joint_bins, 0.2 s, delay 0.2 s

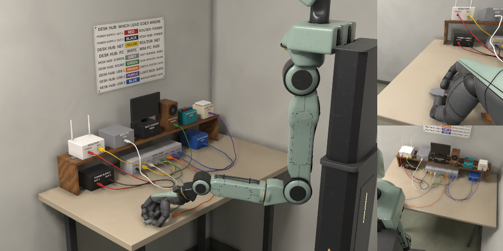R joints -29 -7 103 -7 -44 55, 529 271 779, 18 54 -82, 97 -22 7, 12, tips 24 35 127, 23 79 131, 8 52 89, -14 48 79. Torso joints 645. Base. Camera -641 1600 1760, 56 -76 -32, -80 -59 0

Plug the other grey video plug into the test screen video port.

128 128 128 128 128 128 13 128 131 128 129 125 128 128 128 128 128 128 128 128 128 128 128
